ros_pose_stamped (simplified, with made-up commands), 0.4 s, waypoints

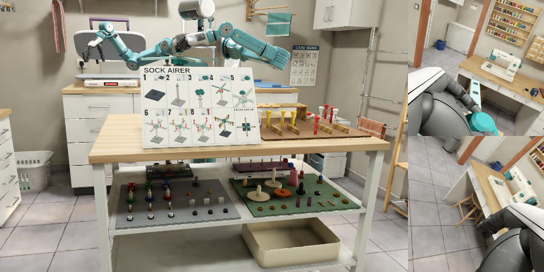R 389 -551 1132, 0 0 -100, 100 0 0, 96, tips 15 -12 123, 21 106 124, 4 106 125. L 434 160 1209, -6 -87 -50, -100 7 0, 15, tips 15 -25 124, 15 -66 125, 7 -45 63. Base. Camera 1560 1115 1208, -78 -56 -27, -59 81 2
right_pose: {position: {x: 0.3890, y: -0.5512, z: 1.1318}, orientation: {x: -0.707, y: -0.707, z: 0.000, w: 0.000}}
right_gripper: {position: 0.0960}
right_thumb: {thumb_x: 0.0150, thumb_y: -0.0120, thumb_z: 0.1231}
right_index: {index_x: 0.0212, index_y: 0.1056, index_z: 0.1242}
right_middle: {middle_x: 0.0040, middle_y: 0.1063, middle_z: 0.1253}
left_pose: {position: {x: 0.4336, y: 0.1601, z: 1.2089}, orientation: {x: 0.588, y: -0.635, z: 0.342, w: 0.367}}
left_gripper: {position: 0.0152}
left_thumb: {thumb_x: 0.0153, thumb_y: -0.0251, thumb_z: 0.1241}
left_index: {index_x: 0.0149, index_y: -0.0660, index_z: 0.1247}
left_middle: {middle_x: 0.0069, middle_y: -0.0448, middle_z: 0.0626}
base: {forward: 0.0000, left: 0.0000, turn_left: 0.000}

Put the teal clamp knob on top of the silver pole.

right_pose: {position: {x: 0.3889, y: -0.5513, z: 1.1317}, orientation: {x: -0.707, y: -0.707, z: 0.000, w: 0.000}}
left_pose: {position: {x: 0.4338, y: 0.1600, z: 1.2003}, orientation: {x: 0.588, y: -0.635, z: 0.342, w: 0.367}}
left_gripper: {position: 0.0004}
left_thumb: {thumb_x: 0.0165, thumb_y: -0.0427, thumb_z: 0.1193}
left_index: {index_x: 0.0174, index_y: -0.0506, index_z: 0.1202}
left_middle: {middle_x: 0.0069, middle_y: -0.0448, middle_z: 0.0625}
